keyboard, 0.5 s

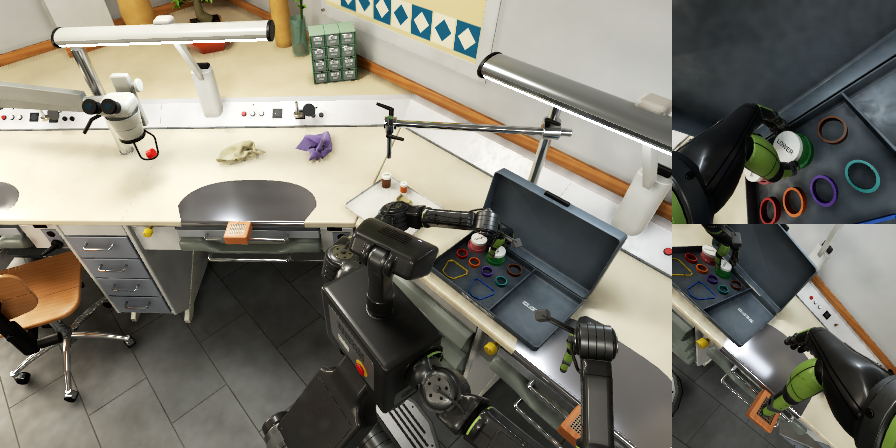R 496 989 526, -1 100 0, 63 0 78, 96, tips 15 -12 123, 21 106 124, 4 106 125, -13 107 122, -28 104 102. L 478 1182 1001, -1 100 0, -76 -1 -65, 46, tips 15 -14 124, 24 -75 125, 6 -76 125, -11 -43 56, -22 -42 51. Base. Camera 1235, -4 71 70, 100 6 0

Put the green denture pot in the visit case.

L> f5 z5 thumb -2 26 4 index 1 -14 2 middle 0 -13 3
